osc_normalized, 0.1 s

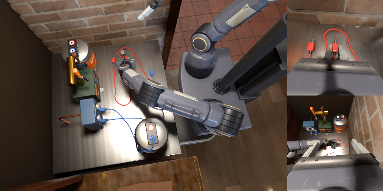R 370 -278 506, 67 6 -74, 9 -100 0, 110. L 460 -305 29, -2 -73 -68, -100 2 0, 19. Base. Camera 420 304 1142, -3 -30 -95, -99 13 -1

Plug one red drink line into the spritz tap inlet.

[0.000, 0.000, 0.000, 0.000, 0.000, 0.000, -1.00, 0.025, 0.045, 0.051, 0.008, 0.012, 0.084, 1.00, 0.000, 0.000, 0.000]
